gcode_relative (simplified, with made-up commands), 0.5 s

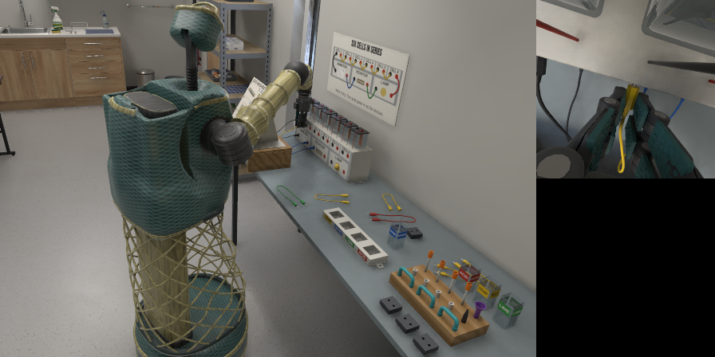R 904 200 147, -2 1 -100, -35 -94 -1, 12. Base. Camera -785 -1295 957, 62 63 -46, 73 -68 5

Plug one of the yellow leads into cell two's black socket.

G91 G1 X16.1 Y-6.1 Z-0.7 A0.0 B0.0 C0.0 S0.0
M100 (base) -0.3 0.0 0.1
